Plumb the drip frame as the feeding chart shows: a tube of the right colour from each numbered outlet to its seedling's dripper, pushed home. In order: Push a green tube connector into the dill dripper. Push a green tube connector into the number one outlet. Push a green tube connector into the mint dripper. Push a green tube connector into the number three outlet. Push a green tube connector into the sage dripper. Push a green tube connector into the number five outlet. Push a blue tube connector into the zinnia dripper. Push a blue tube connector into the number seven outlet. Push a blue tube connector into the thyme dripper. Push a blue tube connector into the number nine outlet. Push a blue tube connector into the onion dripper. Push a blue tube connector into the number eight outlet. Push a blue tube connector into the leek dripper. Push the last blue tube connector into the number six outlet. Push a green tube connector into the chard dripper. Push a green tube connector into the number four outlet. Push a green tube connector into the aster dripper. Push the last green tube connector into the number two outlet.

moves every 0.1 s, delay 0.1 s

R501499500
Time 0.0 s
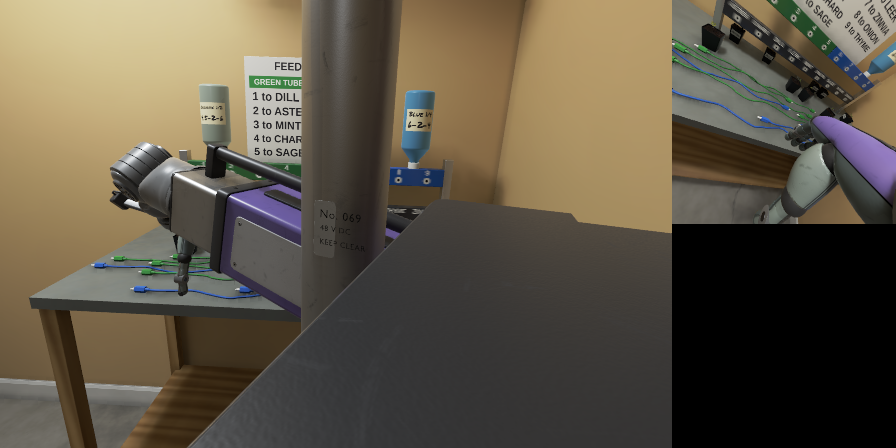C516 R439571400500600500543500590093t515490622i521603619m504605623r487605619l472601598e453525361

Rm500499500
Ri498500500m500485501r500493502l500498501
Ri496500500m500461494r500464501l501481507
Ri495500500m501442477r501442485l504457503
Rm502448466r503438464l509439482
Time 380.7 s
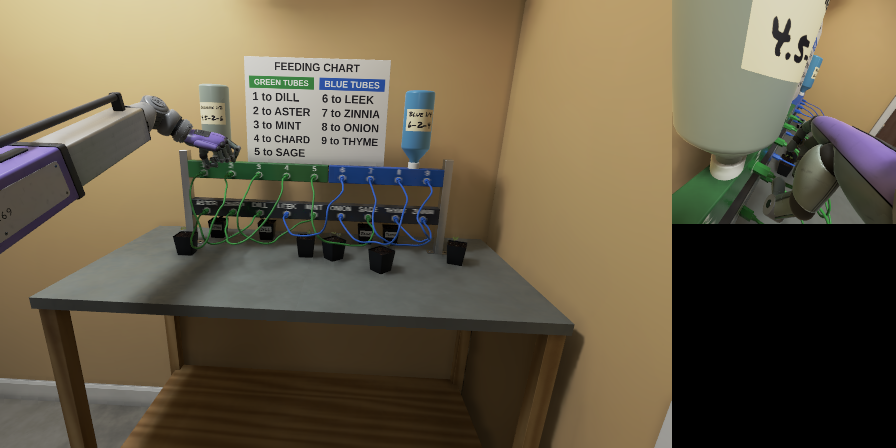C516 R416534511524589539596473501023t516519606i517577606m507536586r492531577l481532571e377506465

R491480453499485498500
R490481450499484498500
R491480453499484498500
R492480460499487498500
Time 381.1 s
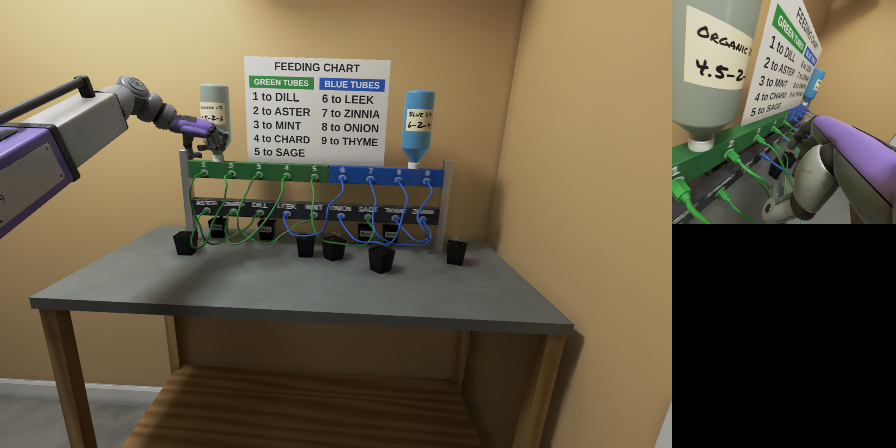C516 R412525492518589542593470522027t516516607i516580607m507536586r491531578l481532571e378500441

R494482469499491499500
R496486478499494500500
R497490484499497500500
R499495491
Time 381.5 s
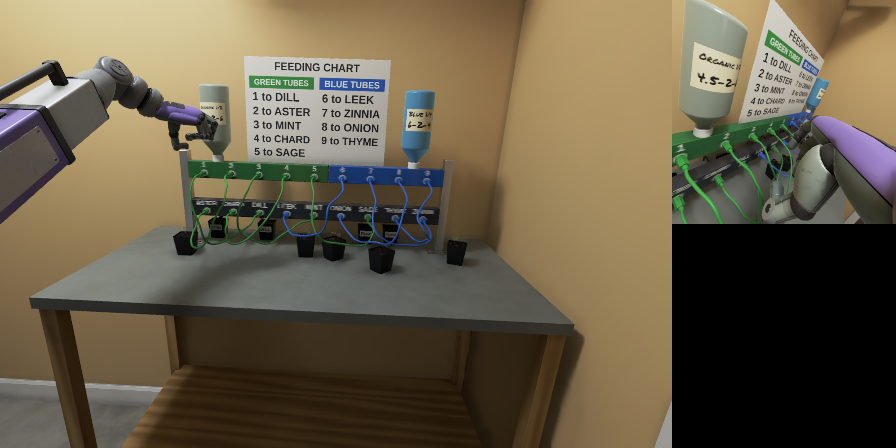C516 R410519480514589543589469534027t516516607i516580607m507536586r491531578l481532571e379495424

R500498497500500500500
hold
hold
hold
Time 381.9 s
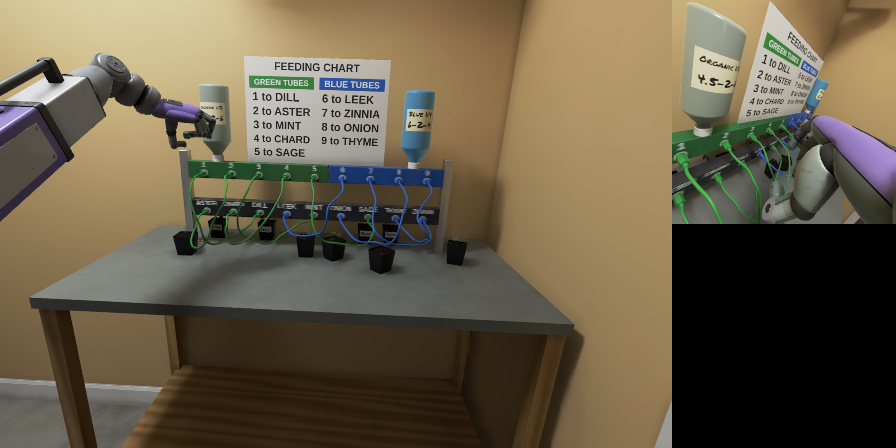C516 R409518479514589543589469535027t516516607i516580607m507536586r491531578l481532571e378494422

hold
hold
hold
hold
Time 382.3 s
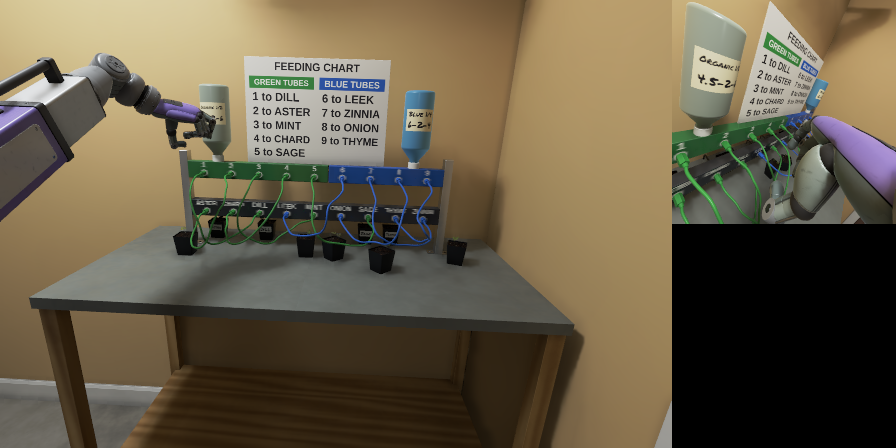C516 R409518479514589543589469535027t516516607i516580607m507536586r491531578l481532571e378494422

done
